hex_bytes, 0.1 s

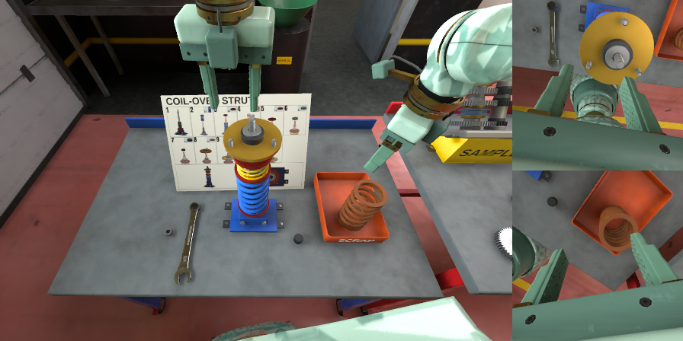R 242 331 292, -8 99 7, 64 0 77, 70. L -35 217 301, 0 100 1, 100 0 -9, 52. Base. Head -10 53. Camera 640, 0 80 60, 100 0 0

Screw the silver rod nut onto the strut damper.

8008008008008008005D17AD73486881A8038AF873800800800800800
